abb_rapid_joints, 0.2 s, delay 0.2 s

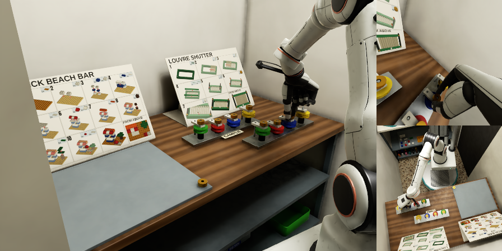R joints 27 22 98 -52 43 59, 614 -369 894, 0 -1 -100, 37 -93 1, 10, tips 21 45 177, 22 89 178, 9 63 99, -14 59 88, -31 58 80. Torso joints 427. Base. Camera -155 471 1330, 81 -41 -41, -45 -89 -1
MoveAbsJ [27.4,22.5,98.0,-52.5,43.2,58.6], vmax, fine, tool0;
g_MoveTo 9.6;
Set_thumb [21.2,45.1,177.1];
Set_index [22.3,88.7,178.2];
Set_middle [9.3,63.2,98.6];
Set_ring [-14.1,58.7,88.3];
Set_little [-30.5,57.7,79.8];
Set_torso [427.3];
Set_base [0.0,0.0,0.0];

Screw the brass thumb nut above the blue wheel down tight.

MoveAbsJ [27.4,22.5,97.9,-52.5,43.2,58.5], vmax, fine, tool0;
g_MoveTo 14.6;
Set_thumb [13.0,42.1,177.1];
Set_index [30.2,91.7,178.3];
Set_middle [9.2,63.1,98.2];
Set_ring [-14.2,58.7,87.8];
Set_little [-30.1,57.7,79.9];
Set_base [-0.1,-0.1,0.0];
